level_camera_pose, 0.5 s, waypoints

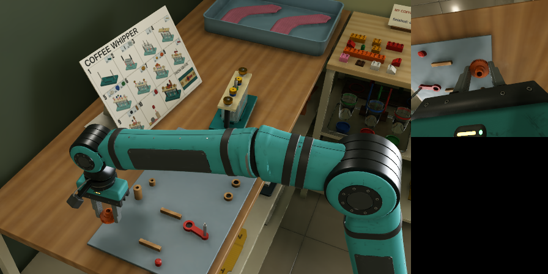R -235 904 723, 0 100 0, -95 0 32, 39. Camera 980, 0 67 75, 100 -1 0
R441726431500600500405500532039

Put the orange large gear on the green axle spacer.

R469712472500600500405500532029
